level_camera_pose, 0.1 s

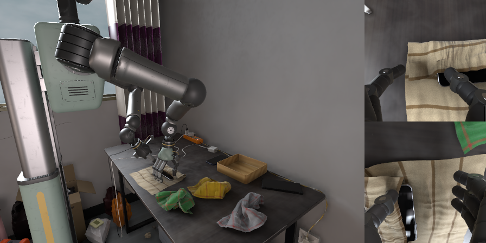R -96 486 896, -10 99 -9, -73 -14 -67, 79, tips 0 -50 145, 23 48 147, 0 47 147, -23 47 147. L -172 483 1053, 53 79 31, 50 0 -86, 56, tips 0 37 145, 23 -100 131, 0 -37 147, -23 -100 131. Base. Camera 1255, -1 23 97, 100 4 0
R476621474490599491427486433079t500500500i500500500m500500500r500500500 L457621513553579531550500414056t500500500i500500500m500500500r500500500 B500500500

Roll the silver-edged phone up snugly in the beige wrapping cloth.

R476621474490599491427486433080 L457621513553579531550500414060t500502500i500498497m500498500r500498497
